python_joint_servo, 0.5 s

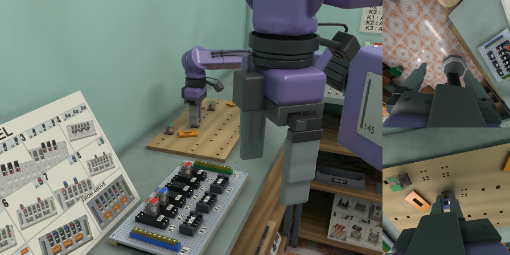R joints 120 104 60 94 -62 -110 64, 365 -608 39, 0 0 -100, -60 -80 0, 20. L joints 155 16 20 74 11 -105 47, 542 249 330, 0 0 -100, 0 -100 0, 94. Torso joints 722. Camera 743 604 549, -26 -88 -39, -96 29 1
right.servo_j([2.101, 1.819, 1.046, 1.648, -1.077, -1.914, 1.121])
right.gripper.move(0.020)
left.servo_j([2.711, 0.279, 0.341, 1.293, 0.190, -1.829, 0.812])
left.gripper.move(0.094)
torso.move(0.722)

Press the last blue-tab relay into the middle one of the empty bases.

right.servo_j([2.106, 1.810, 1.150, 1.667, -0.978, -2.076, 1.221])
right.gripper.move(0.000)
left.servo_j([2.712, 0.280, 0.340, 1.294, 0.190, -1.829, 0.811])
